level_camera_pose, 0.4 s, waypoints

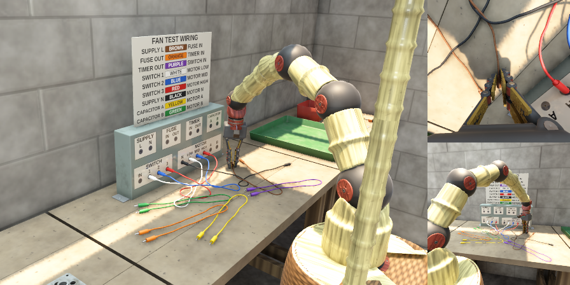R 108 660 1553, -1 100 6, -100 0 -6, 11. Base. Camera 681, 1 35 94, 100 -4 0
R527665638499600506400500494011 B500500500

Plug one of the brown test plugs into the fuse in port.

R525642636499600506402500482000
